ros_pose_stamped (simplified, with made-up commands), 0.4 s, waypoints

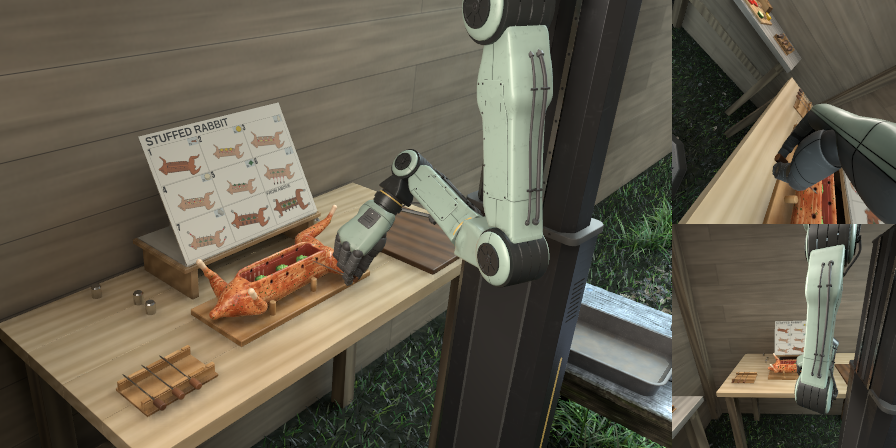R 140 -247 107, 5 -26 -97, 99 10 2, 1, tips 19 42 148, 22 69 149, 8 54 76, -14 52 67. Base. Camera 1033 629 839, -62 -65 -44, -74 67 4
pose: {position: {x: 0.1398, y: -0.2473, z: 0.1068}, orientation: {x: 0.665, y: 0.735, z: -0.081, w: 0.104}}
gripper: {position: 0.0005}
thumb: {thumb_x: 0.0194, thumb_y: 0.0419, thumb_z: 0.1480}
index: {index_x: 0.0216, index_y: 0.0692, index_z: 0.1494}
middle: {middle_x: 0.0080, middle_y: 0.0538, middle_z: 0.0761}
ring: {ring_x: -0.0137, ring_y: 0.0522, ring_z: 0.0674}
base: {forward: 0.0000, left: 0.0000, turn_left: 0.000}

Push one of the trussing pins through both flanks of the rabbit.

pose: {position: {x: 0.1132, y: -0.2540, z: 0.0939}, orientation: {x: 0.665, y: 0.736, z: -0.084, w: 0.097}}
gripper: {position: 0.0000}
thumb: {thumb_x: 0.0224, thumb_y: 0.0529, thumb_z: 0.1450}
index: {index_x: 0.0229, index_y: 0.0595, index_z: 0.1462}
middle: {middle_x: 0.0080, middle_y: 0.0538, middle_z: 0.0759}
ring: {ring_x: -0.0137, ring_y: 0.0523, ring_z: 0.0674}
base: {forward: 0.0001, left: 0.0000, turn_left: 0.000}
